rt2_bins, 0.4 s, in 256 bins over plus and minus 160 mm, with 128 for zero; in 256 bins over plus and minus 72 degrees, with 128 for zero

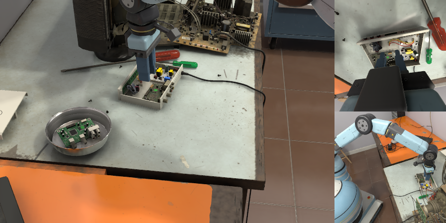R 355 -815 811, -3 4 -100, -85 -53 0, 28. Camera 985 89 1547, -48 -62 -62, -79 61 0

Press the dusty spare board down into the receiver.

0 128 127 124 129 128 126 195
